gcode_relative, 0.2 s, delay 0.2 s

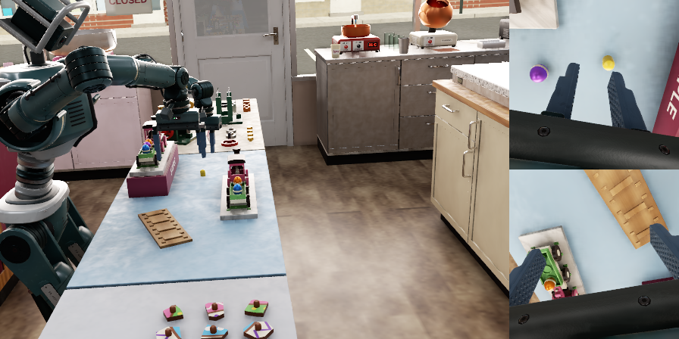R 420 -150 1062, 0 0 -100, -100 0 0, 110. L 460 283 943, 0 -4 -100, -98 22 0, 31. Base. Camera 591 -1632 1508, 2 95 -32, 100 -3 -5

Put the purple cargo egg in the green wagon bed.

T2 G91 G1 X-2.9 Y2.9 Z-5.9 A0.2 B0.0 C-0.2 S31.4
